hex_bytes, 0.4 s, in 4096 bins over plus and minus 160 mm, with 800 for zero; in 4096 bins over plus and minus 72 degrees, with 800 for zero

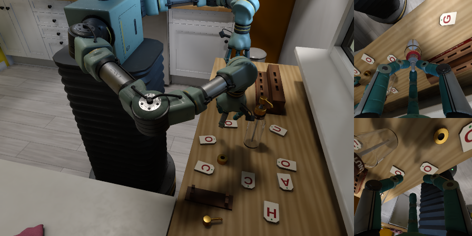R 179 565 679, 0 95 31, -100 0 -1, 50, tips 0 -33 147, 28 17 147, -29 17 147. L 248 494 932, 0 100 0, 27 0 96, 17, tips 0 16 146, 14 -8 146, -15 -8 146. Base. Camera 701, 0 64 77, 100 0 0

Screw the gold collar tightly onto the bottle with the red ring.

B6490292176B960484A5D80080080080080080080080080080381760082D8048017048009A780996773480369C72C806800800800
